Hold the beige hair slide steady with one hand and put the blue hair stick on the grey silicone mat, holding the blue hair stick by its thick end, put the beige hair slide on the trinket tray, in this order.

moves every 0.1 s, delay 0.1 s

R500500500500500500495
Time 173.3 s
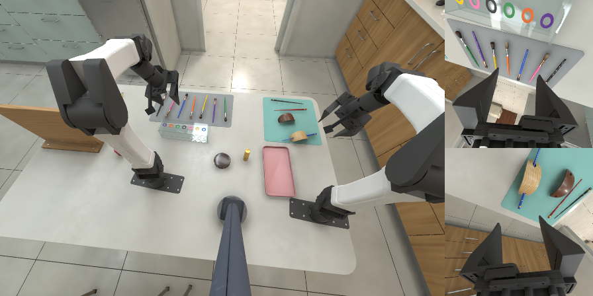C560 R598627348501593536428476565075 L444629380529592527405523522075

R499501500498496499500
R496502501496491497500
R493502502493482493500
R489502502491472490500
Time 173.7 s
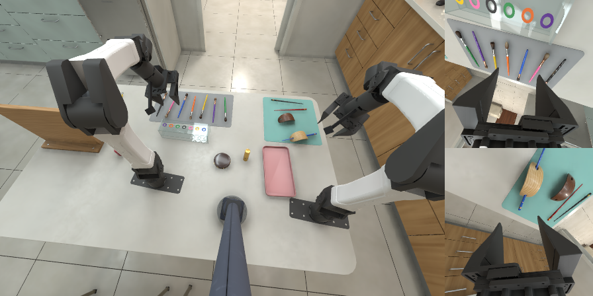C560 R596628348501595532420481558070 L444629380529592527405523522075

R487502502489465488500
R487503501487461487500
R487503502486460487500
R486504501486461487500
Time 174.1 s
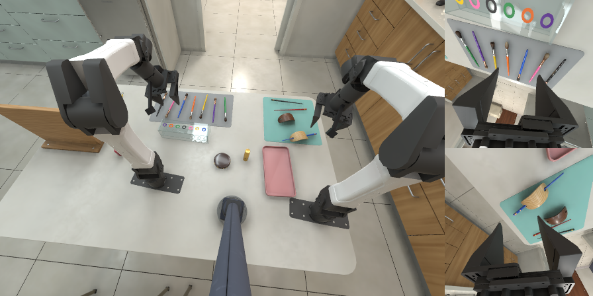C560 R591629349503598520402499520070 L444629380529592527405523522075

R486504501487461487500
R487504502487460487500
R488504503487460487500
R488505503487461486500
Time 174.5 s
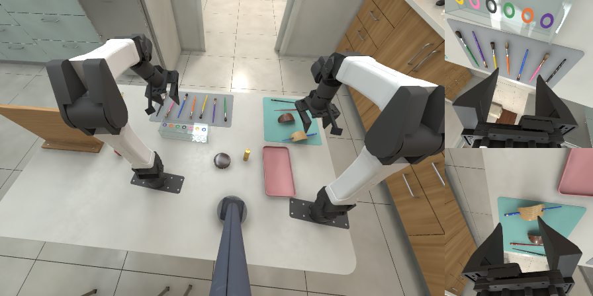C560 R586631349513599507407514467070 L444629380529592527405523522075

R488506500486461486500
R490508498485461487500
R490510498485462487500
R491511498486463487500
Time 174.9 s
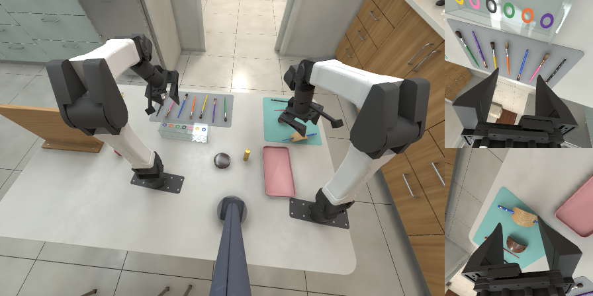C560 R581634350527596501439518423070 L444629380529592527405523522075

R490511499486462486500
R489512503487461486500
R488513505488463487500
R488514505489465488500
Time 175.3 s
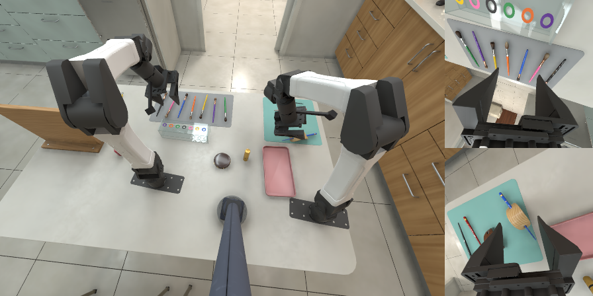C560 R575637351544590504493508401070 L444629380529592527405523522075

R490514504491472491500
R492513504494482494500
R495509503497491496500
hold
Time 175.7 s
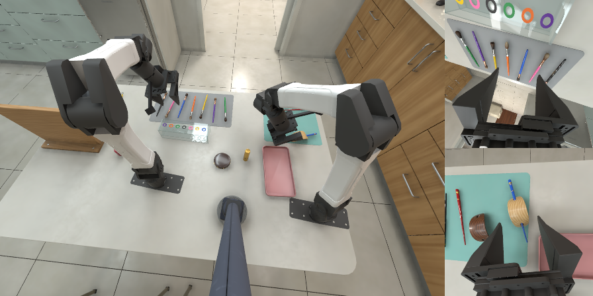C560 R572641352549587509519500402070 L444629380529592527405523522075

hold
R500505500499498499487
R500506500500497500500
R499507500502495501500
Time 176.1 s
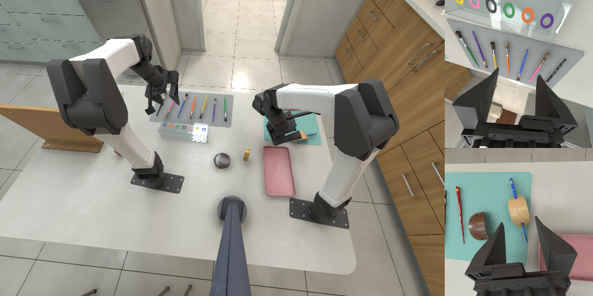C560 R572641352549586510520500402057 L444629380529592527405523522075

R499512500503494501500
R500516500503493502500
R505518501
R509518502501497500500
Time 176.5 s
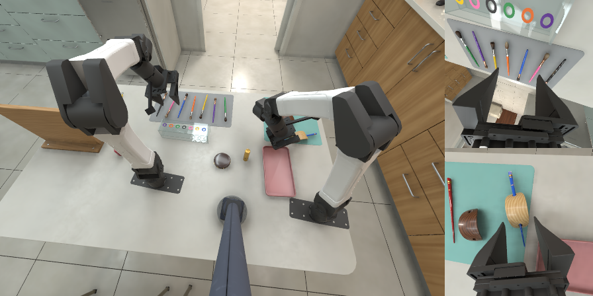C560 R572647352547587514527501404057 L444629380529592527405523522075

R508514502
R507511501499499499500
R506508500
hold
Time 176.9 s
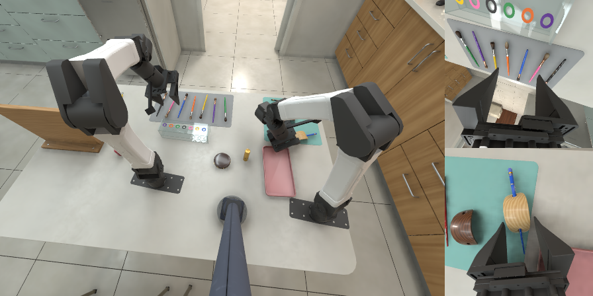C560 R574652352547587516528502404057 L444629380529592527405523522075

hold
hold
R502504499499500499478
hold
R502504499
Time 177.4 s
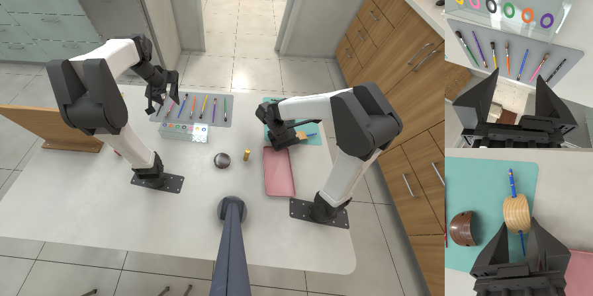C560 R575652352547587515528501404041 L444629380529592527405523522075

hold
hold
R502504499499500499494
hold
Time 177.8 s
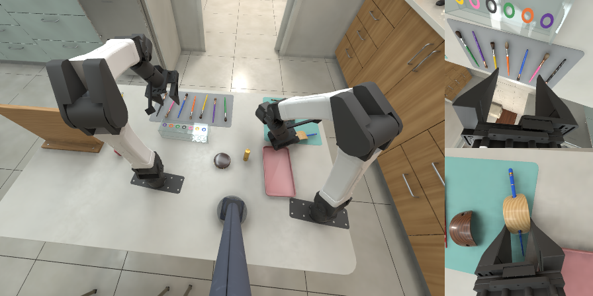C560 R575652352547587515528501404040 L444629380529592527405523522075

R502504499
hold
R502499500500500499500 L503498499501501500500
R501490502501501500500 L509493497502503499500
R500485501501506501500 L518488496503506499481
R500483497500515502500 L528484494504510498500
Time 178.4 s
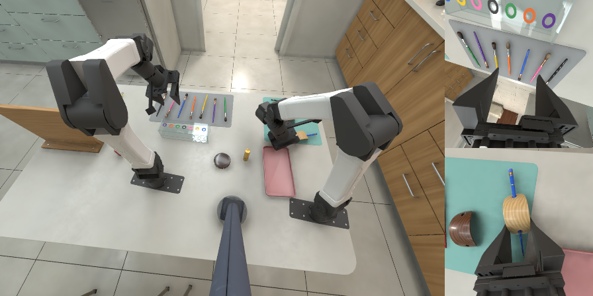C560 R575651352547587514527500404040 L445628380529591528406523524073

R500484493499525502500 L536482493505512498500
R502487488498535501500 L541480493506513497500
R503491486498541501500 L544481492507514497500
R503493487498544501500 L545484492508515498500
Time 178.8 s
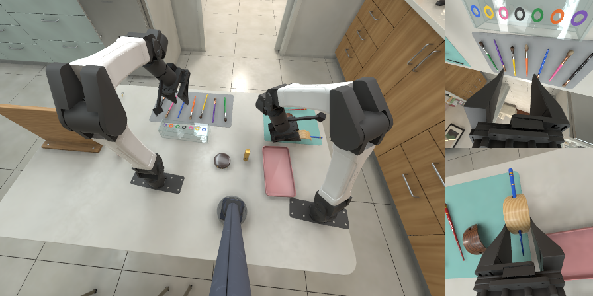C560 R575645348546588493484501401040 L461623376536589526413523543056

R503495489498543501500 L545487493507515498500
R503497491499543502500 L546492494506515499500
R504498493500542503500 L546495494506514500500
R504498494501541504500 L546499495505514500500
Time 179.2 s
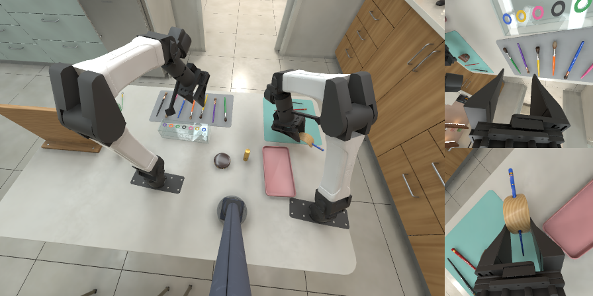C560 R577644345535590473439500421040 L476621373542587524423521560056

R504497495503540504500 L545501496505514500500
R504496497505540504500 L545501496505515499500
R504495499504540504500 L545501495506515499500
R504494501504541504500 L545502495507516499500
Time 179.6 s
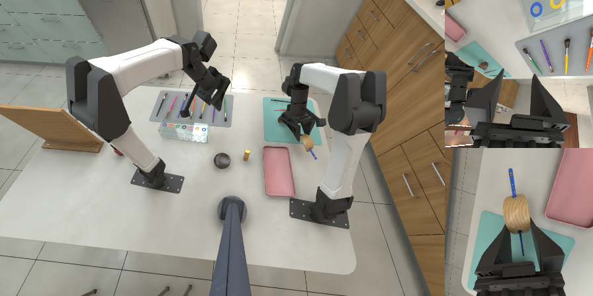C560 R579643344512593465407499463040 L493622369547586519436519575056

R504495502502542503500 L545503495507516499500
R505497502499542502500 L545503494506516499500
R504498503496542502500 L545504494506515499500
R503499503493541504500 L546505494507515499500
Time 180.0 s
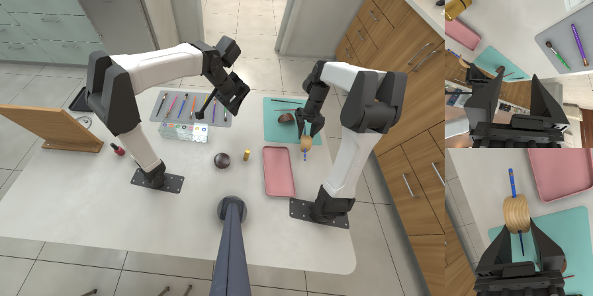C560 R581643344490593465402496517040 L510623365552584514454514588056

R502500503492541505500 L547507494506515498500
R503499506495541505500 L548509493506516498500
R502499507497542505500 L548510493505516498500
R501499507498543505500 L548510491505516498500
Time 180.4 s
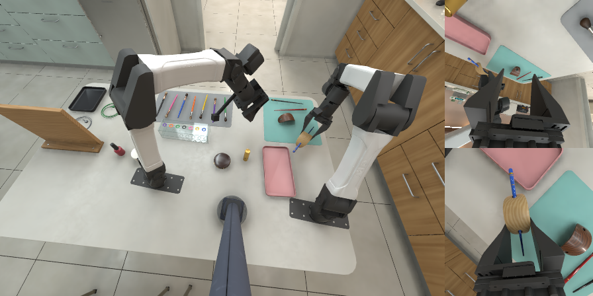C560 R582643346466590471426494567040 L526626361555583508473509596056

R500498509500543504500 L547511491504516497500
R500500513502543502500 L547513491504517497500
R500505514503538501500 L545517492504516497500
R501511512502531502500 L544520492504514498500
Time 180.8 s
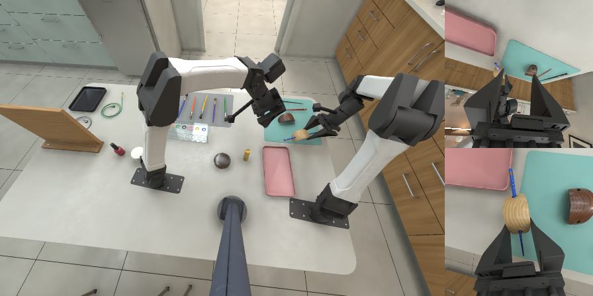C560 R583644349452587493473493596040 L543631358558581501493504600056

R500517508501521502500 L540521493503512498500
R499520502499511502500 L535521494503509498500
R499517500 L528519496
R499513500499502501500 L522515498501502499500
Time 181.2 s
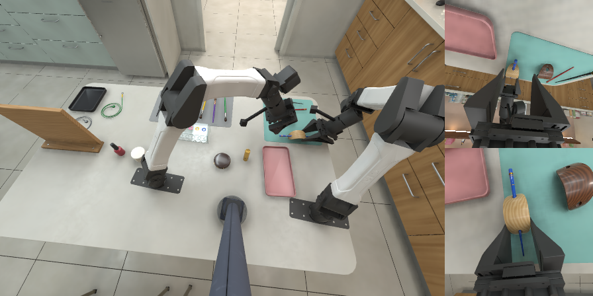C560 R583652352451587505497493600040 L556639355559581496506500600056

R499510500 L515510500
R499509499
hold
hold
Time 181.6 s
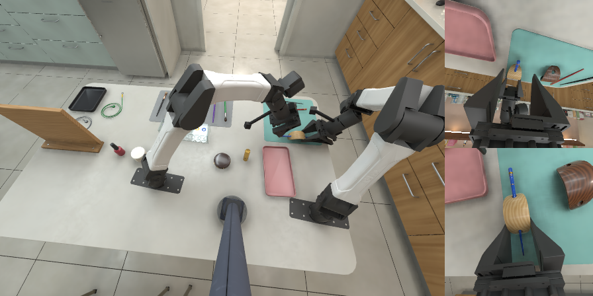C560 R583652352451587505497493600040 L559641355559581496507500600056

L504510500501500501470
R499507499 L503517498501500502500
R499506499 L505522497502500501500
R500505499 L507523497
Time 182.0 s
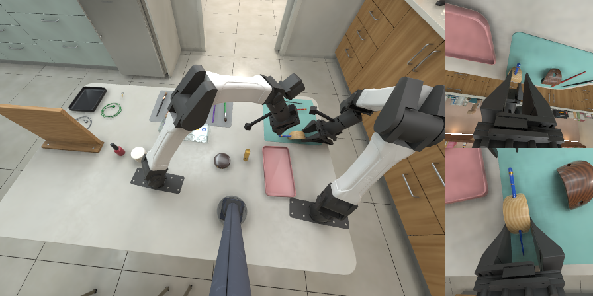C560 R583652352450587505497493600040 L560644354558581497507499600026

R499503499 L508522497
R499502499 L508520498501500501500
R500501499500502501500 L507515499
L507509501501499500500
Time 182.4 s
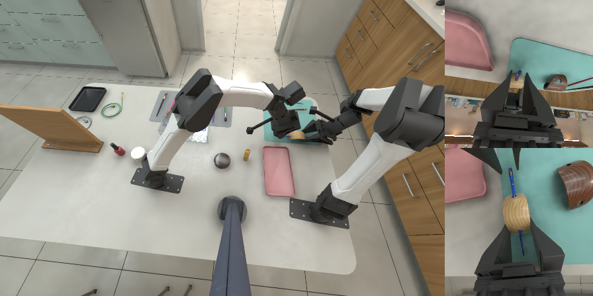C560 R583652352450587505497493600040 L562649353559581497508498600026

L506505502
hold
hold
L506499503
L507497504500499500500
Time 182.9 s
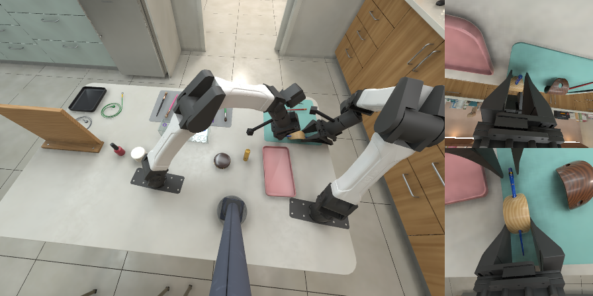C560 R583652352450586505497493600040 L562651353558581497508498600026

hold
L503502501500500501474
hold
hold
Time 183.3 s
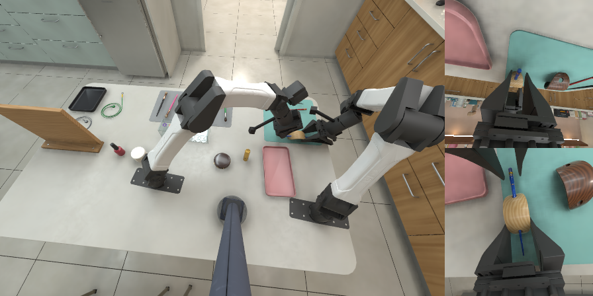C560 R583652352450586505497493600040 L564648354559581497507498600018

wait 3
L499505500
L496501501500499500500
L492498503501500499500
L484497502
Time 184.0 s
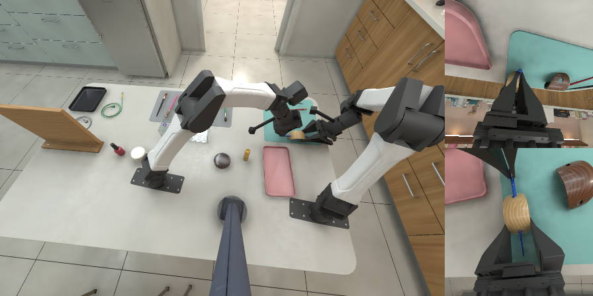C560 R583652352450586505498493600040 L564648355560580498507498600006

L475496503500501500500
L467496504
L464496504
L463497503
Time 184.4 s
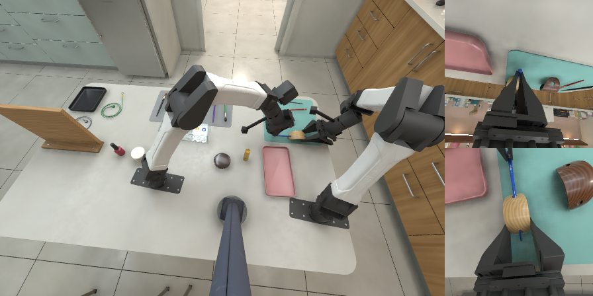C560 R583652352450586505498493600040 L555649356559580497508498600006

L464497502
L464495502
L464494502
L466492504501496499500
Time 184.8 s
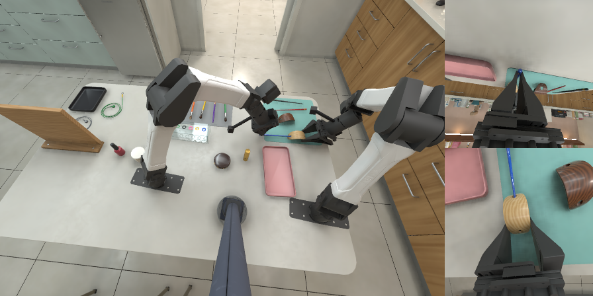C560 R583652352450586505498493600040 L541649356559581497508498600006

L470490505501491499500
L476483507501484498500
L480478509501478498500
L480476512501473499500
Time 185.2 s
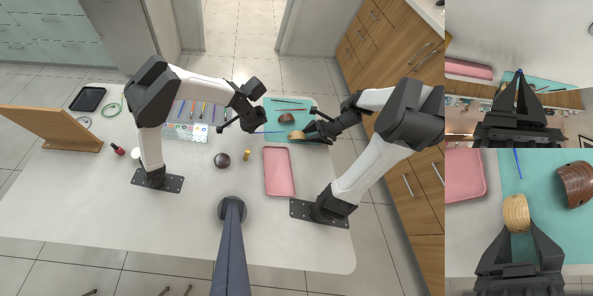C560 R583652352450586505498493600040 L529645358558581508489498599006

L478478513500471500500
L475482515499470500500
L474486517500470500500
L473489518500471500500
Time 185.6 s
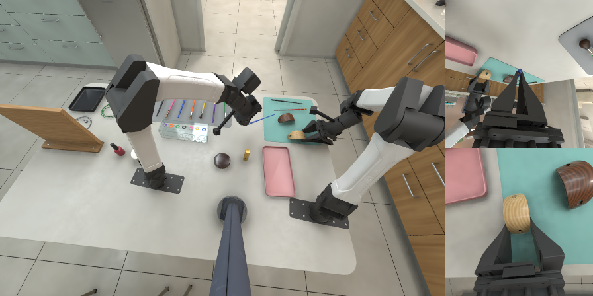C560 R583652352450586505498493600040 L522638363553581526457499590006

L472491518500471500500
L472493518500471500500
L472495518500470500500
L471498519499470500500
